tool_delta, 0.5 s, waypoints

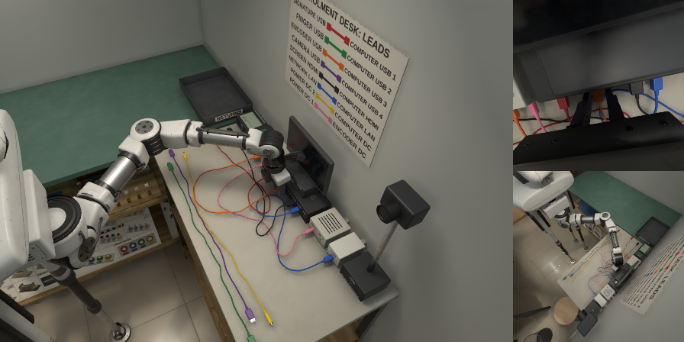R 81 944 753, 16 99 7, 45 -1 -89, 25. Base. Camera 976, 0 75 66, 100 -1 0

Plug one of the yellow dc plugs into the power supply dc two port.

R495504479500500501495 B500500500
